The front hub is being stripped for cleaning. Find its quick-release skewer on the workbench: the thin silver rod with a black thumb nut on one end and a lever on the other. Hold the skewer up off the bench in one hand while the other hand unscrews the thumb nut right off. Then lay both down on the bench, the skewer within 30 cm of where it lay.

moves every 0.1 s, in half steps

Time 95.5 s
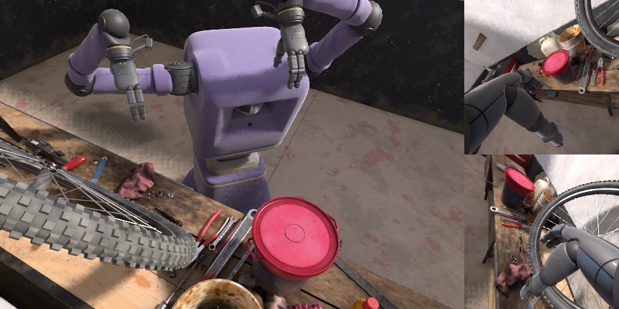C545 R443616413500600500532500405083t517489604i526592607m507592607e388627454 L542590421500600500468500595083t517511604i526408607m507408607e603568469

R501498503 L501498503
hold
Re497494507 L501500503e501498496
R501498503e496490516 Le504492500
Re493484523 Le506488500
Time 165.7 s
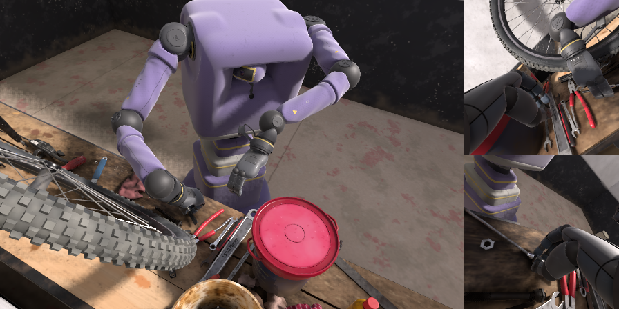C545 R481682373491600496586510550010t517527606i526552606m507552606e429643423 L515652371485595472545532583007t517474606i526451607m507451607e593603445

R501508503
R501508503
R501496503
hold
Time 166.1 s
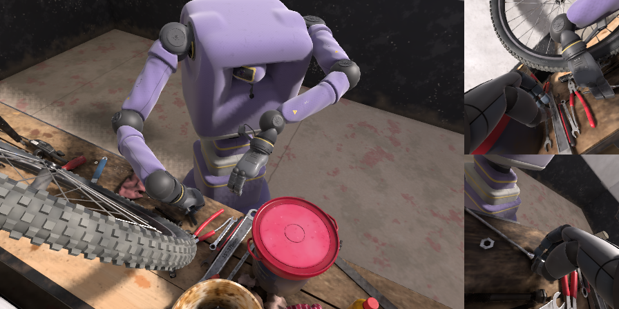C545 R482683373491600496586510550010t517526606i526552606m507552606e429643423 L515652371485595472545532583007t517474606i526451607m507451607e593603445

hold
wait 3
Rt503527489i500481490m500489495
Rt501510497i500493497m500496498
Rt500499500i500501500m500501500 L501498503e500512500
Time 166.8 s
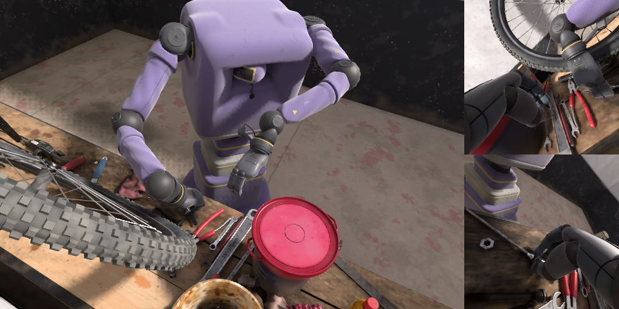C545 R481683373491600496586510550011t517526606i526552606m507552606e429643423 L515652371485595472545532583007t517474606i526451607m507451607e593603445

Rt500497500i500503500m500503500 Le500514500
Rt500496500i500505500m500505500
Rt500492499i500511500m500511500
Rt500494499i500508500
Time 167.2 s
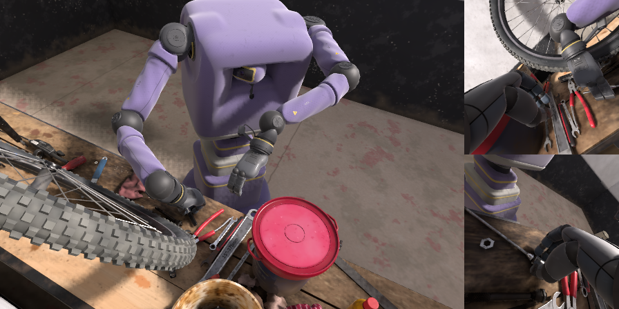C545 R481683373491600496586510550021t517521606i526557606m507557606e429643423 L515652371485595472545532583007t517474606i526451607m507451607e593604445

Rt500497499i500505500m500508500
Rm500505500
Rt500501501m500504501
hold
Ri500499501 L500498504
Le498514499
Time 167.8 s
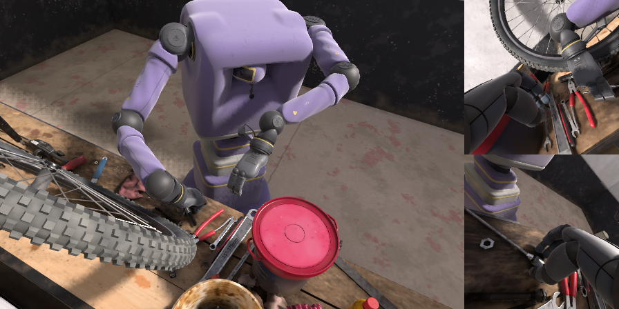C545 R481683373491600496586510550029t517518606i526563606m507563606e429643423 L515652371485595472545532583007t517474606i526451607m507451607e593604445

L500500504
R500494504 Le499518502
R500476504m500504501 L503498503
R499454504m500501501 L503500503e498518499
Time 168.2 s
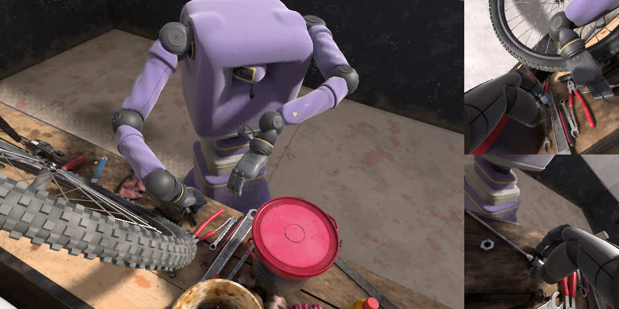C545 R481681373491600496586510550030t517518606i526564607m507564607e429642423 L515652371485595472545532583007t517474606i526451607m507451607e593607446

R497440507m500499500 Le500522500
R492434514 L499502504
R484422526 L478520513e482536502
R473414537 L457540522e464550503
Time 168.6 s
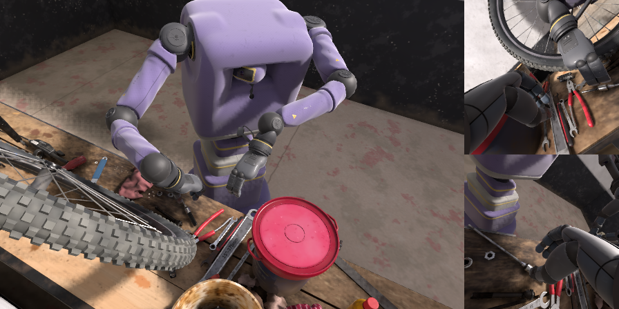C545 R479667376491599495586510550029t517518606i526562607m507562607e425639422 L513654372485595472545532583007t517474606i526451607m507451607e593613446

R466416543500506500500e446456513 L447550527e457560507
R461422545500512500500e439454519 L448548525e454556508
R455432545500522500500e436462531 L453550522
R451440543500530500500 L458548520
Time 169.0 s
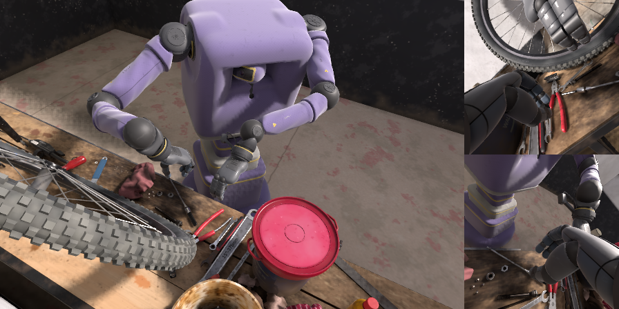C545 R472653384491599495589510544029t517518606i526562607m507562607e412630427 L503664376485595472545532584007t517474606i526451607m507451607e583624448

R447442544500534500500 L466546517
R446444545503536499500 L472544513
R447446544503536499500 L477540510
R450450541500534500500 L479538509e468536516
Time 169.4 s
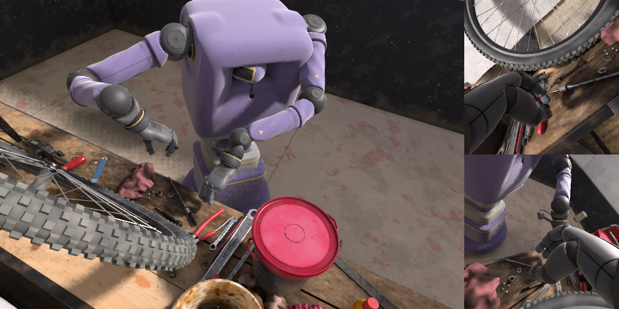C545 R458640394490600499598510517029t517518606i526562607m507562607e396617440 L495676379485595472545532584007t517474606i526451607m507451607e576630450

R469466529500520500500 L489524506e480530514
R491486512500506500500
R501496503
hold
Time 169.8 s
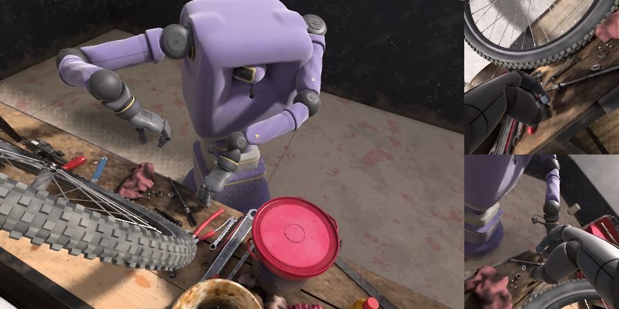C545 R455636397490600500599510508029t517518606i526562607m507562607e391608447 L494680379485595472545532584007t517474606i526451607m507451607e574634452

L501496503
L503500503
L503506503
L501510503
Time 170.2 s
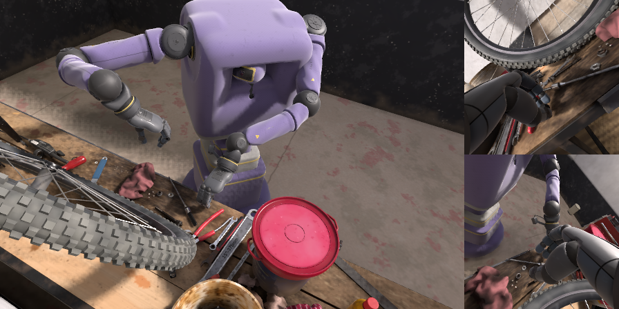C545 R455636398490600500599510508029t517518606i526562607m507562607e391608447 L494681379485595472545532584007t517474606i526451607m507451607e573635452

L501508503
L501508503
L501508503
L501496503
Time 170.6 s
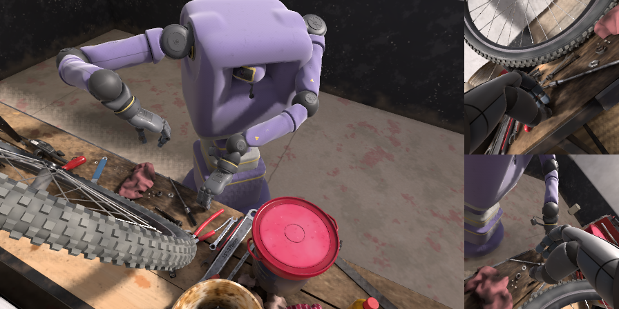C545 R455635398490600500599510508029t517518606i526562607m507562607e391608447 L494682379485595472545532583007t517473605i526450607m507450607e573636452

L501496503
hold
hold
hold
hold
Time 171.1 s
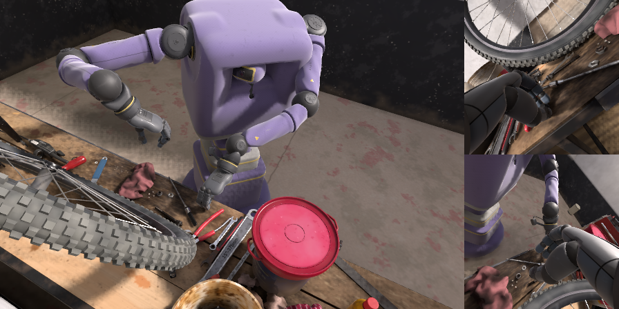C545 R455636398490600500599510508029t517518606i526562607m507562607e391608447 L494682379485595472545532584007t517473605i526450607m507450607e573636452

Lt498493499i500506498
Lt499498499i500502499m500501499
Lt500501500i500499500m500499500
Lt500503500i500497500m500497500
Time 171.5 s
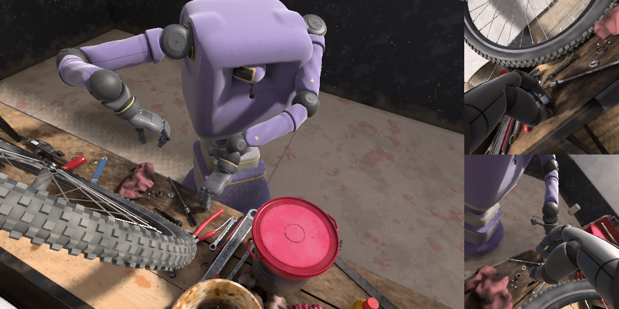C545 R455636398490600500599510508029t517518606i526562607m507562607e391608447 L494682379485595472545532584009t517474606i526450607m507450607e573636452

Lt500505500i500495500m500495500
Lt500511500i500489500m500487500
Lt499512500m500488500
Lt499512500m500493500
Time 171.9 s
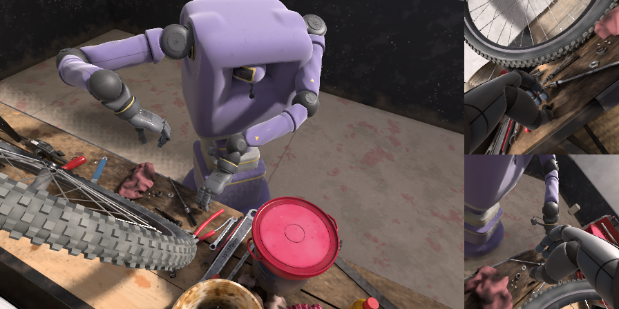C545 R455636398490600500599510508029t517518606i526562607m507562607e391608447 L494682379485595472545532584021t518478605i526442607m507442607e573635452

Lt499511500
hold
Lm500501499
Lt499508500
Lt499507501
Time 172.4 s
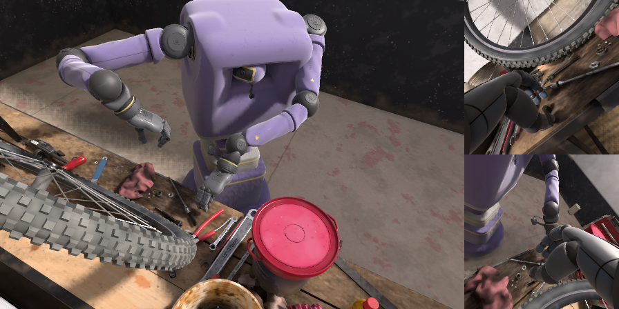C545 R455636398490600500599510508029t517518606i526562607m507562607e391608447 L494682379485595472545532584031t517484605i526438607m507438607e573635452

hold
L503496503
L503478503
L505454504
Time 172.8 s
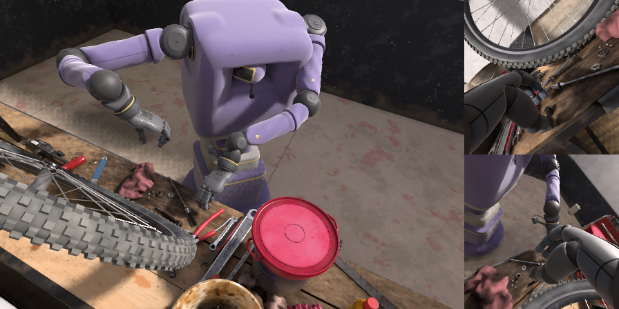C545 R455636397490600500599510508029t517518606i526562607m507562607e391608447 L494679379485595472545532584036t516490606i526438607m507438607e574635452

L512436507t500495500
L524428509t501492500
L542418514e557462486
L557412520e572456487
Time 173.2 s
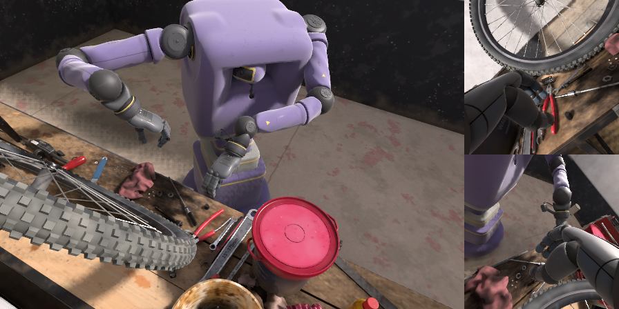C545 R455636398490600500599509508029t517518606i526562607m507562607e391608447 L499665381485595472545532583030t517484606i526438607m507438607e583629449

L564412523e576452491
L564410523e576434493
L564408523t500499500e571428500
L560414523e562440505
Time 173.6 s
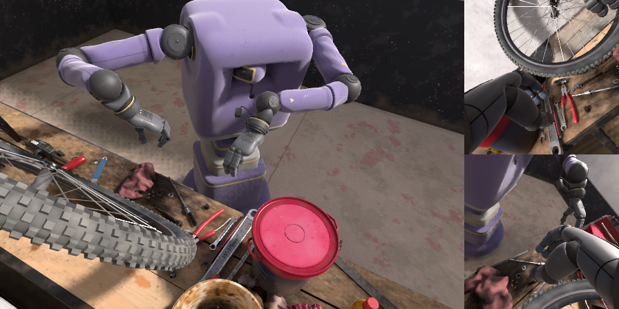C545 R455635397490600500599510508029t517518606i526562607m507562607e391608447 L513646385485595471545532583029t517482606i526438607m507438607e599615448

L537448516
hold
hold
hold
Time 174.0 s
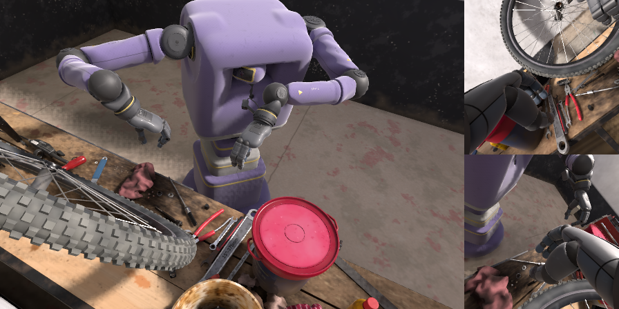C545 R454636397490600500599510508029t517518606i526562607m507562607e391608447 L517640387485595472545532583028t517482606i526438607m507438607e604611448

L501496503
hold
hold
hold
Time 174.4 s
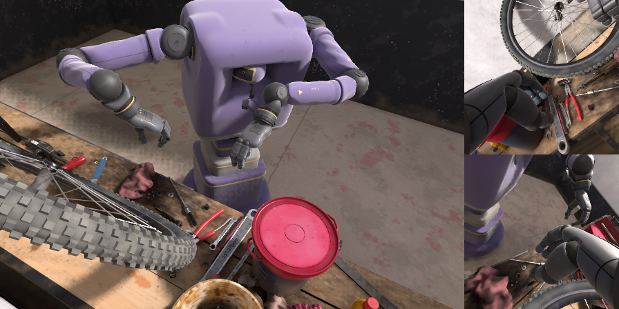C545 R455636398490600500599510508029t517518606i526562607m507562607e391608447 L517640387485595472545532583028t517482606i526438607m507438607e604611448

hold
hold
hold
hold
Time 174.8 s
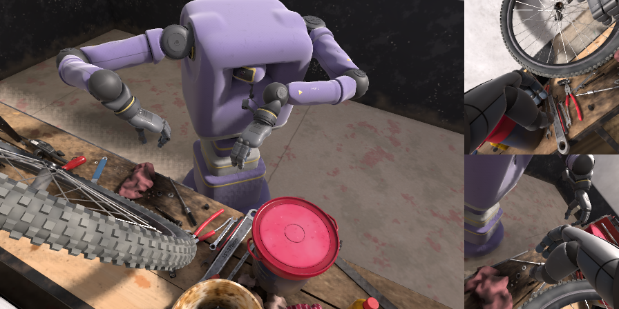C545 R455636398490600500599510508029t517518606i526562607m507562607e391608447 L517640387485595472545532583028t517482606i526438607m507438607e604611448

done
